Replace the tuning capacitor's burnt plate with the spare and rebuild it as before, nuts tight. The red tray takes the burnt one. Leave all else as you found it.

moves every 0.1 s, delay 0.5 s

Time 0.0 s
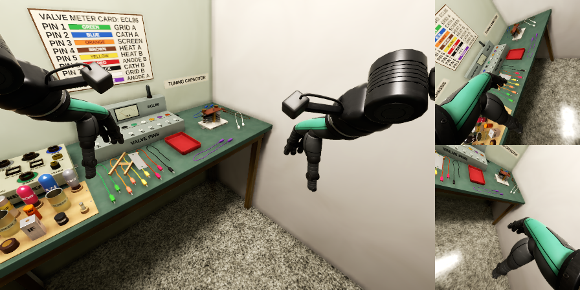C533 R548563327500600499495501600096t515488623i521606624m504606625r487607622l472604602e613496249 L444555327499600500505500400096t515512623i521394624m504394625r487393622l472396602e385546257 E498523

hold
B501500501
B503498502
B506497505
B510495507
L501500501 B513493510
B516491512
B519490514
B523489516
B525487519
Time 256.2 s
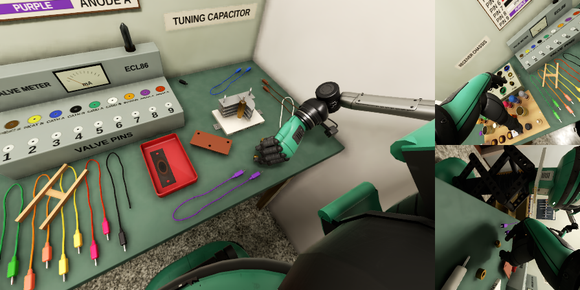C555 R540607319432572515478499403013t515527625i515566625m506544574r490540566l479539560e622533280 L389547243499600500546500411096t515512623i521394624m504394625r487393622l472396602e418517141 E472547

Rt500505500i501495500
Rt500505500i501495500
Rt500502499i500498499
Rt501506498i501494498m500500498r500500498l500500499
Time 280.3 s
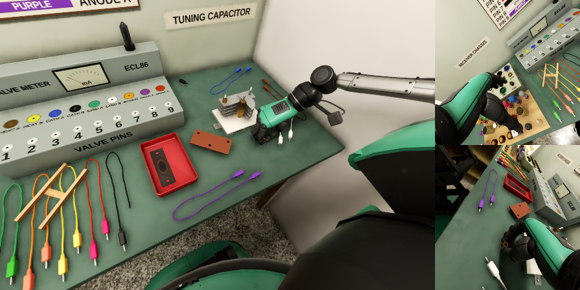C555 R547611335499600499403499478006t515536624i524558626m507557625r490541560l478541554e619530285 L389547243499600500546500411096t515512623i521394624m504394625r487393622l472396602e418517141 E472547

R489464536500517500500t501507498
R489471538500518500500
R488478539500519500500
R489482539500519500500
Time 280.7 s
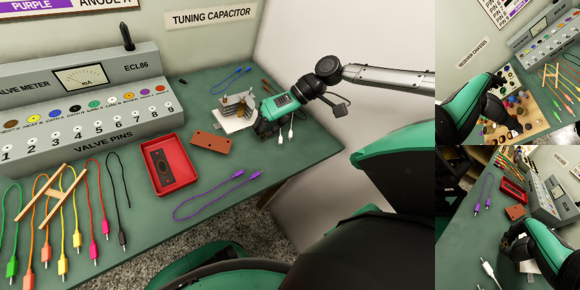C555 R546604337499600499402499480006t515536624i524558626m507557625r490542559l478541553e620529284 L389547243499600500546500411096t515512623i521394624m504394625r487393622l472396602e418517141 E472547

R489487538500519500500
R490491535500517500500
R491496528501514500500
R494501521501510500500
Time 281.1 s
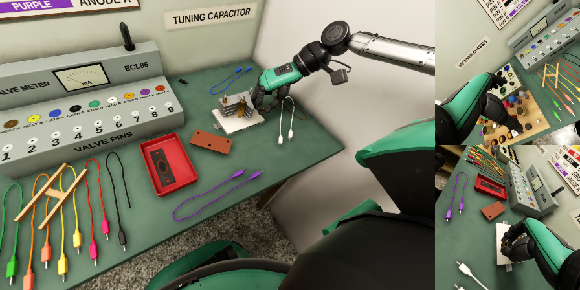C555 R542590349499600499400499501006t515536624i524558626m506557626r490542558l478541553e618529288 L389547243499600500546500411096t515512623i521394624m504394625r487393622l472396602e418517141 E472547

R496504513501507500500
R498505506
R499504502
hold
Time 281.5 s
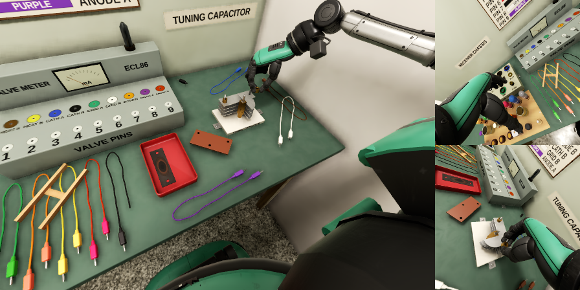C555 R538584365499600498404500527006t515536624i524558626m506557626r490542558l478541553e614532295 L389547243499600500546500411096t515512623i521394624m504394625r487393622l472396602e418517141 E472547

R500500500
hold
hold
hold
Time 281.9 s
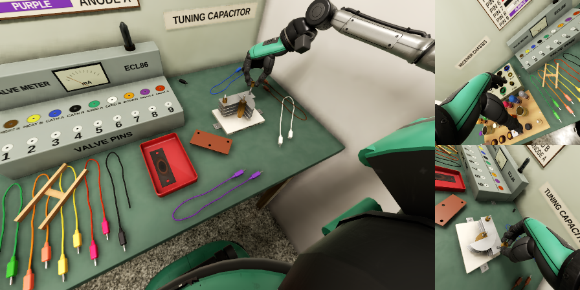C555 R536585371499600499407499537006t515536624i524558626m506557626r490542558l478541553e611534298 L389547243499600500546500411096t515512623i521394624m504394625r487393622l472396602e418517141 E472547

R501501500500501501500
R501503500499501502500
R501504500
R500505500
R500505500t500506498
R500505500
R500506500
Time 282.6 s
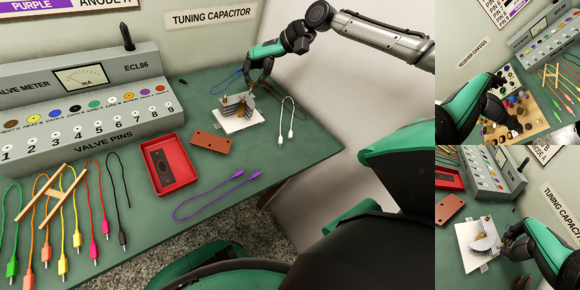C555 R536586371498600499407499538006t515536624i524558626m506557626r490542558l478541553e611534298 L389547243499600500546500411096t515512623i521394624m504394625r487393622l472396602e418517141 E472547

R500509500
R500511500
R500511500
R500508500e500497501
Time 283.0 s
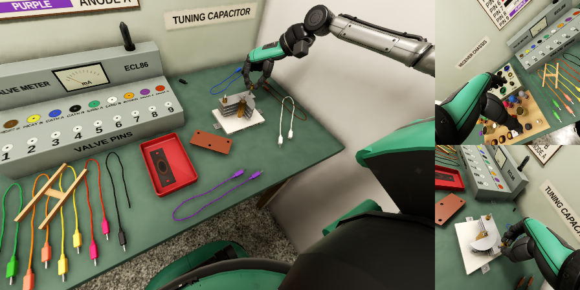C555 R536588371497600498407498538006t515536624i524558626m506557626r490542558l478541553e611534298 L389547243499600500546500411096t515512623i521394624m504394625r487393622l472396602e418517141 E472547

R500505499
hold
R501501499
hold
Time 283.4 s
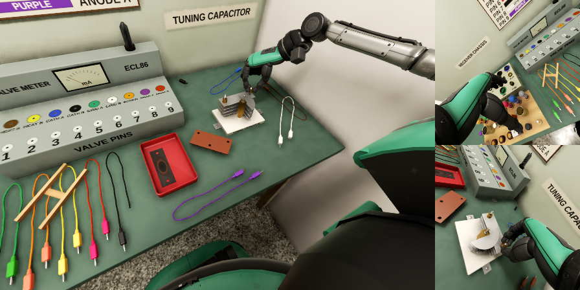C555 R536591371497600498407498538006t515536624i524557626m506557626r490542558l478541553e611534299 L389547243499600500546500411096t515512623i521394624m504394625r487393622l472396602e418517141 E472547

hold
hold
hold
hold
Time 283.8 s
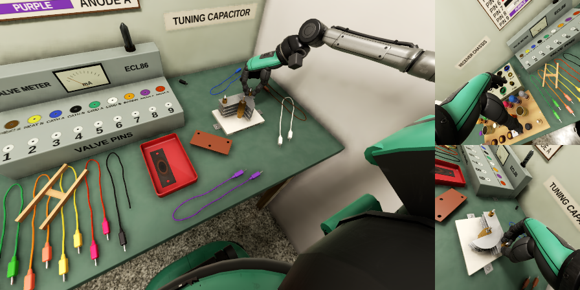C555 R536594371497600498407498538006t515536624i524557626m506557626r490542558l478541553e611534299 L389547243499600500546500411096t515512623i521394624m504394625r487393622l472396602e418517141 E472547

hold
R501499500
hold
hold
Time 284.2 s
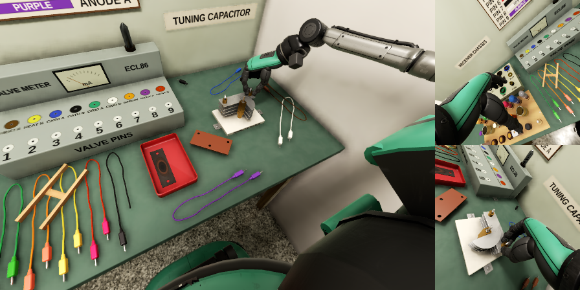C555 R536594371497600498407498538006t515536624i524557626m506557626r490542558l478541553e611534299 L389547243499600500546500411096t515512623i521394624m504394625r487393622l472396602e418517141 E472547

R501500500t500503499i500498499m500498499
Rt500499500i500499500m500499500
Ri500501500m500501500
Rt500498500i500502500m500502500
Rt500498500i499502500m500502500
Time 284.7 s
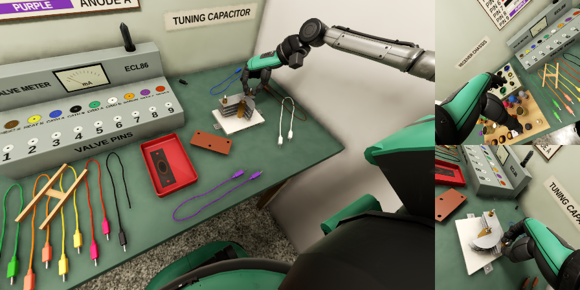C555 R536593371497600498407498538006t515536624i524558626m506557626r490542558l478541553e611534299 L389547243499600500546500411096t515512623i521394624m504394625r487393622l472396602e418517141 E472547

Rt500497500i499503500m500503500
Rt500497500i499505499m500506499r500500502l500500502
Ri500504499m500504499r500498503
Ri501502499r500497504
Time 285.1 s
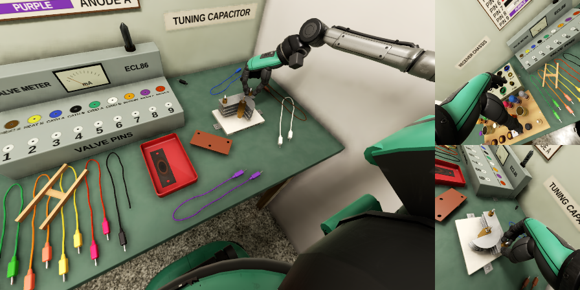C555 R536593371497600498407498538009t515535624i524559626m506558626r490542558l478541553e611534299 L389547243499600500546500411096t515512623i521394624m504394625r487393622l472396602e418517141 E472547

Ri501499500r500498503l500500502
Rr500500502
R499499500r500500502
Rr500500502l500500502
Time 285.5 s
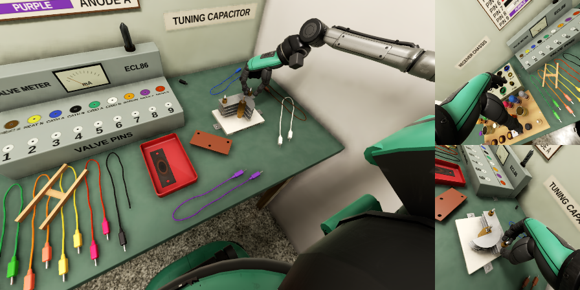C555 R536594371497600498407498538016t515532624i523563625m506563625r490542559l478540554e611534299 L389547243499600500546500411096t515512623i521394624m504394625r487393622l472396602e418517141 E472547

Rm501500500r500500502
Rr500501502l501499503
hold
Rl501499501
R500498500
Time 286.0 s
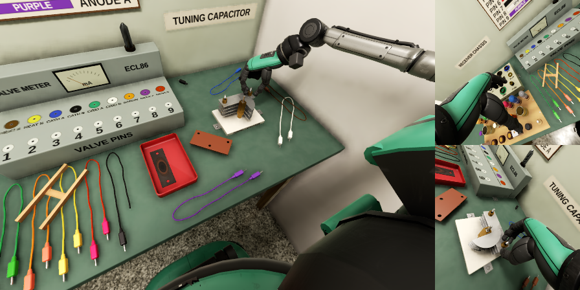C555 R536593371497600498407498538017t515531624i524563625m506564625r490539564l478540556e611534299 L389547243499600500546500411096t515512623i521394624m504394625r487393622l472396602e418517141 E472547

R500494500
R500486500
R500479500
R497475496500503500500t500494500i500506500m500505500
R492475490500510500500t500488500i500511500m500511500
R486480481500519499500t500484500i500516500m500516500
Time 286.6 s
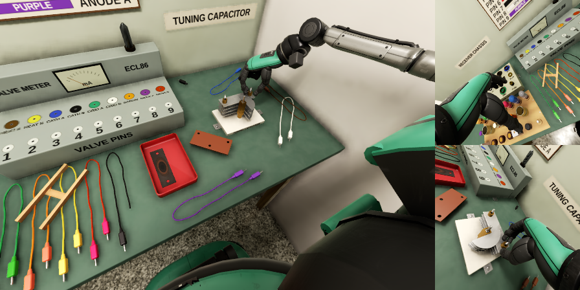C555 R536593371497600498407498538017t515531624i524563625m507564625r490540566l479539559e611534299 L389547243499600500546500411096t515512623i521394624m504394625r487393622l472396602e418517141 E472547

R480488473500528499500t500482500i500517500m500517500
R475496466500533499500i500513500m500512500
R472501464500536500500
R472506464500538500500
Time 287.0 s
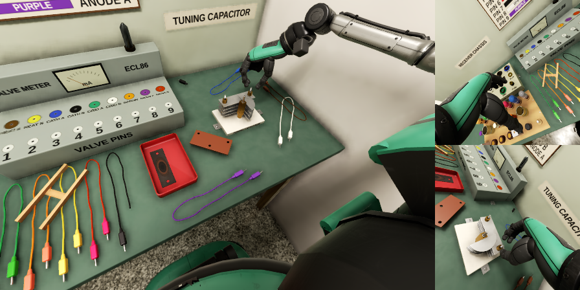C555 R535585370497600498409498540023t515528624i524566625m507566625r490540566l479539559e611533298 L389547243499600500546500411096t515512623i521394624m504394625r487393622l472396602e418517141 E472547

R471510464499540500500
R470515463499541500500
R470521462500541499500
R471526463500539499500e447523546
